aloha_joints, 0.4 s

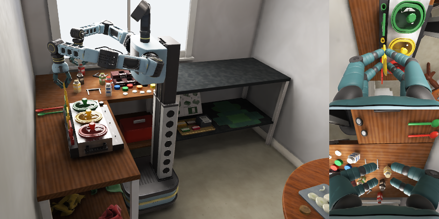R joints 112 69 -104 117 -80 93 -133, 419 -281 279, 0 0 -100, 100 0 0, 24, tips 19 -20 109, 19 20 109, -19 20 109, -19 -20 109. L joints 109 16 -103 65 -68 93 -131, 548 81 315, -5 0 -100, -100 -4 5, 0, tips 19 9 129, 19 -7 128, -19 -10 131, -19 12 131. Torso joints 753. Base. Camera 576 1622 1013, -34 -80 -49, -93 35 6
[1.900, 0.282, -1.800, 1.133, -1.191, 1.616, -2.280, 0.00, 0.019, 0.009, 0.129, 0.019, -0.007, 0.128, -0.019, -0.010, 0.131, -0.019, 0.012, 0.131, 1.957, 1.204, -1.810, 2.034, -1.397, 1.621, -2.325, 0.21, 0.019, -0.020, 0.109, 0.019, 0.020, 0.109, -0.019, 0.020, 0.109, -0.019, -0.020, 0.109, 0.753, 0.000, 0.000, 0.000]

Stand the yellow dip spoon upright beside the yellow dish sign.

[1.854, 0.287, -1.847, 1.210, -1.241, 1.495, -2.212, 0.00, 0.019, -0.012, 0.116, 0.019, 0.021, 0.108, -0.019, 0.024, 0.107, -0.019, -0.023, 0.108, 1.957, 1.203, -1.810, 2.034, -1.396, 1.621, -2.325, 0.21, 0.019, -0.020, 0.109, 0.019, 0.020, 0.109, -0.019, 0.020, 0.109, -0.019, -0.020, 0.109, 0.753, 0.000, 0.000, 0.000]
